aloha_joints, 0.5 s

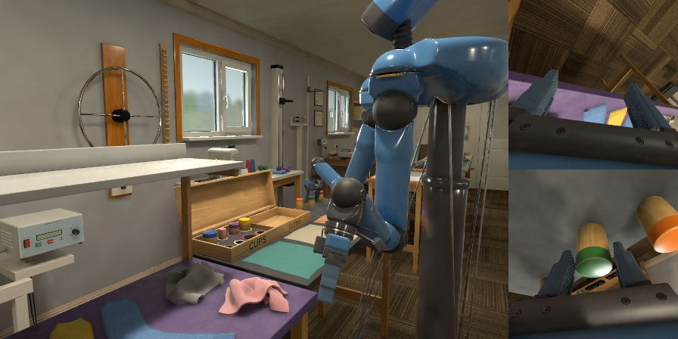R joints 58 21 92 0 -93 -1, 370 -681 47, 19 -29 -94, 84 54 0, 55. L joints 62 -6 134 0 -103 -62, 252 539 94, 20 37 -91, -4 93 37, 94. Torso joints 631. Base. Camera 236 1239 441, 23 -97 -12, -97 -23 -1
[1.084, -0.104, 2.338, 0.001, -1.798, -1.085, 1.00, 1.017, 0.366, 1.599, 0.007, -1.617, -0.014, 0.59, 0.631, 0.000, 0.000, 0.000]

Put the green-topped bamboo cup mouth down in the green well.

[1.084, -0.104, 2.338, 0.001, -1.798, -1.085, 1.00, 1.019, 0.365, 1.599, 0.008, -1.615, -0.015, 0.42, 0.631, 0.000, 0.000, 0.000]
